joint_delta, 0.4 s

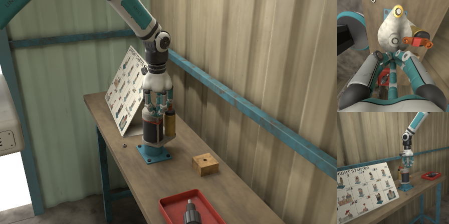R joints -16 46 92 0 42 69, 619 158 202, -1 0 -100, 60 -80 0, 8, tips 0 -11 147, 11 -3 147, 7 10 146, -7 11 147, -12 -4 148. Torso joints 898. Camera 132 -825 757, 42 78 -45, 88 -47 0

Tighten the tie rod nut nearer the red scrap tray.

R501496506501494990492t500516491i480506486m487486488r509480486l522507485
